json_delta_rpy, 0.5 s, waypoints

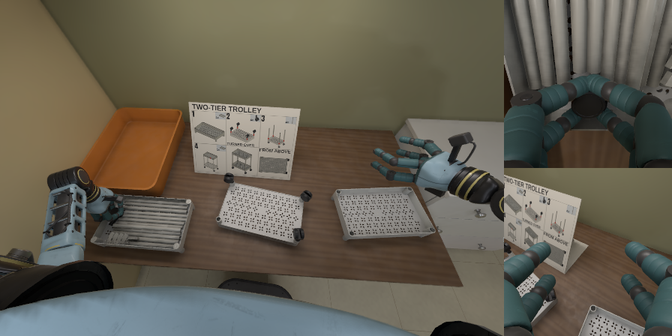R 471 -287 364, 75 52 -41, 57 -82 0, 69, tips 19 -43 131, 19 43 131, -19 43 131, -19 -43 131. L 323 543 56, -1 0 -100, -100 -7 1, 0, tips 21 4 126, 19 -4 126, -19 -13 130, -19 16 130. Base. Head 8 56. Camera 122 10 749, 55 8 -83, 14 -99 0

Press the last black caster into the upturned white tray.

{"right": {"position": {"x": -0.1, "y": -0.1, "z": 0.0}, "thumb": {"thumb_x": 0.0, "thumb_y": -0.2, "thumb_z": 0.0}, "index": {"index_x": 0.0, "index_y": 0.4, "index_z": 0.0}, "middle": {"middle_x": 0.0, "middle_y": 0.4, "middle_z": 0.0}, "ring": {"ring_x": 0.0, "ring_y": -0.4, "ring_z": 0.0}}, "left": {"position": {"x": 0.6, "y": 0.2, "z": 36.1}, "thumb": {"thumb_x": -2.0, "thumb_y": -17.3, "thumb_z": -11.4}, "index": {"index_x": 0.0, "index_y": 30.1, "index_z": -24.0}, "middle": {"middle_x": 0.0, "middle_y": 39.0, "middle_z": -29.5}, "ring": {"ring_x": 0.0, "ring_y": -41.9, "ring_z": -30.2}}}
